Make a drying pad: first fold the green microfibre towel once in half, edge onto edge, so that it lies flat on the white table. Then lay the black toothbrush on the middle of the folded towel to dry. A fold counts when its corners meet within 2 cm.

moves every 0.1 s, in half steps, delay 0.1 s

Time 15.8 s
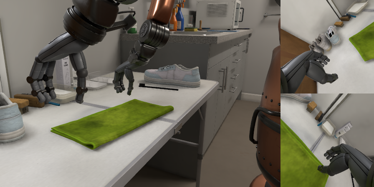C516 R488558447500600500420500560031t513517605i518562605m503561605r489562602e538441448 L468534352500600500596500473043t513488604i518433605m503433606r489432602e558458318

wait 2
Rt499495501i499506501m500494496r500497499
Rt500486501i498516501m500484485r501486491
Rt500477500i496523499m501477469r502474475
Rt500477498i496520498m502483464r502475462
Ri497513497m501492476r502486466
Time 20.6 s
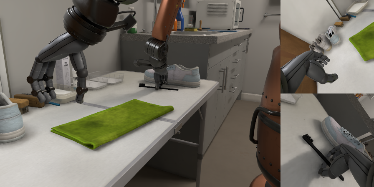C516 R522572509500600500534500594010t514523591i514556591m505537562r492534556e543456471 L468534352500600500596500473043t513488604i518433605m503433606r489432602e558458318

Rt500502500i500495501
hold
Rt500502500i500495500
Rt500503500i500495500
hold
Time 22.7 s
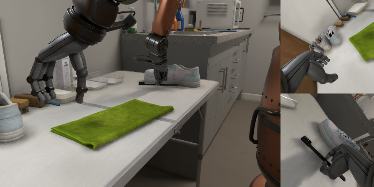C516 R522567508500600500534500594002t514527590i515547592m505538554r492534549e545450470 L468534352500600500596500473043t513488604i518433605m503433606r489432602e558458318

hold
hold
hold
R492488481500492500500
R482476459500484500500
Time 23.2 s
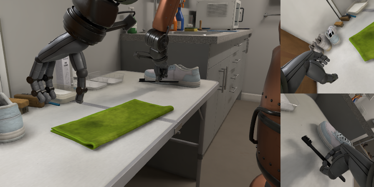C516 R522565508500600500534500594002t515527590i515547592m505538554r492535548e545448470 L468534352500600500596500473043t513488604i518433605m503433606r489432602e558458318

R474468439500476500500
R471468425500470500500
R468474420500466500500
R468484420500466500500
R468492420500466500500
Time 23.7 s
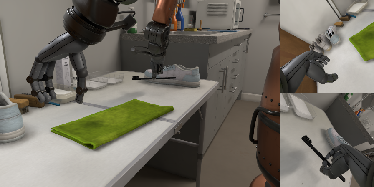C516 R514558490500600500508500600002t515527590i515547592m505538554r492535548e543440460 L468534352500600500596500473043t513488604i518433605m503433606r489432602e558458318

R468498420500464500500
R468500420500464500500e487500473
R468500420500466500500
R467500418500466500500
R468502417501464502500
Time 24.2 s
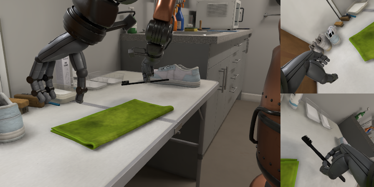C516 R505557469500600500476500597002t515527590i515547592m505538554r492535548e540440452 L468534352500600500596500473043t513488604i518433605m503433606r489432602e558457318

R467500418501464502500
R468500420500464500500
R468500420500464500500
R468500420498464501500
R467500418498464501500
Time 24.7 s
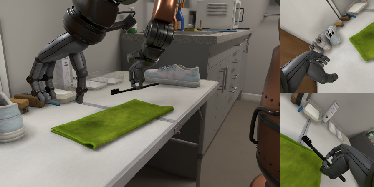C516 R496558447500600500445500583002t515527590i515547592m505538554r492535548e537441442 L468534352500600500596500473043t513488604i518433605m503433606r489432602e558457318

R468500420500466500500
R470502423500466500500
R471506427500468500500e491516475
R474520436500478500500
R479536450500488500500
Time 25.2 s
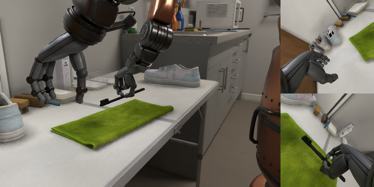C516 R488559426500600500422500563002t515527590i515547592m505538554r492535548e534445434 L468534352500600500596500473043t513488604i518433605m503433606r489432602e558458318

R485542465
R490542478
R496534489
R500524496
R500512500
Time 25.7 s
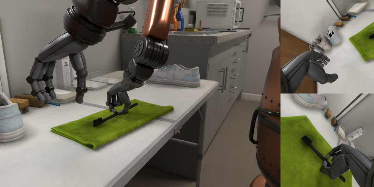C516 R485569419500600500420500560002t515527590i515547592m505538554r492535548e530454429 L468534352500600500596500473043t513488604i518433605m503433606r489432602e558458318

hold
hold
Rt500504498i501495497
hold
hold
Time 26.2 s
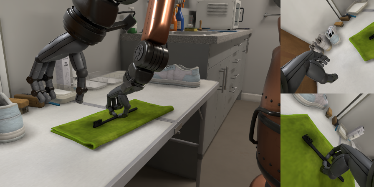C516 R485570419500600500420500560002t515527590i515547592m505538554r492535548e530455429 L468534352500600500596500473043t513488604i518433605m503433606r489432602e558458318

Rt500502499i500497499
Rt500501500i500500501
Rt500498500i500502500
Rt500495501i499505500
Rt499489500i498513499m500500502r500499502
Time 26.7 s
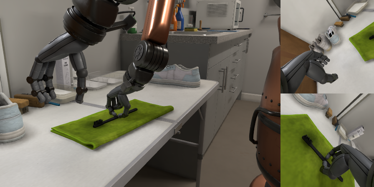C516 R485570419500600500420500560005t515526591i515549592m505538554r492535548e530455429 L468534352500600500596500473043t513488604i518433605m503433606r489432602e558458318

Rt499493500i498511500m500499505r500499504
Ri499507500m500500505r500499505
Rm500500505r500499505
Rm500500504
Rr500500502
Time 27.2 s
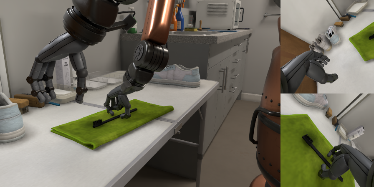C516 R485570419500600500420500560017t514519591i514559592m505537560r492533554e530455429 L468534352500600500596500473043t513488604i518433605m503433606r489432602e558458318

hold
Rm500500501
R500490500
R500472500
R504450503
R511432508
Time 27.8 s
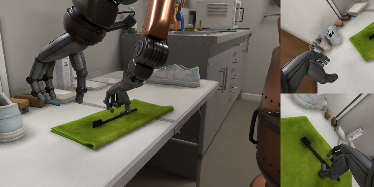C516 R485565419500600500420500560017t514519591i514559592m505537562r492534555e532450430 L468534352500600500596500473043t513488604i518433605m503433606r489432602e558458318

R523428522
R540432540
R555444554
R563458561e538448552
R564466563500500500500
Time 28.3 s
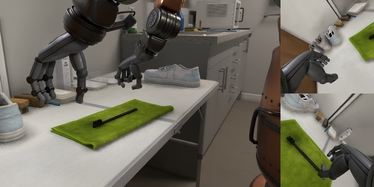C516 R496549430500600500420500560017t514519591i514559592m505537562r492534555e541433439 L468534352500600500596500473043t513488604i518433605m503433606r489432602e558458318

R560470561
R556474556
R549476548
R533484532
R515492515
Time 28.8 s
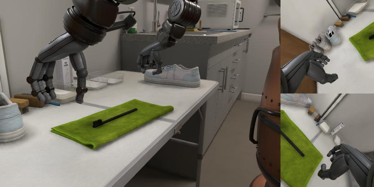C516 R510542443500600499420500560017t514519591i514559592m505537562r492534555e550424449 L468534352500600500596500473043t513488604i518433605m503433606r489432602e558458318

hold
R500500500
hold
hold
hold
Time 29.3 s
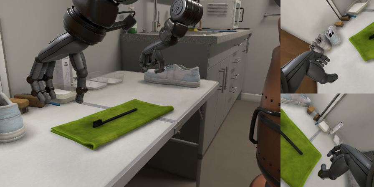C516 R510542444500600499420500560017t514519591i514559592m505537562r492534555e551424449 L468534352500600500596500473043t513488604i518433605m503433606r489432602e558458318

hold
hold
hold
hold
hold
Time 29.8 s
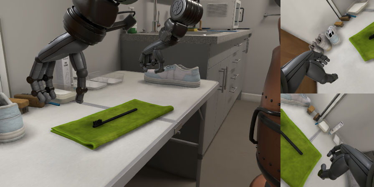C516 R510542444500600499420500560017t514519591i514559592m505537562r492534555e551424449 L468534352500600500596500473043t513488604i518433605m503433606r489432602e558458318

done
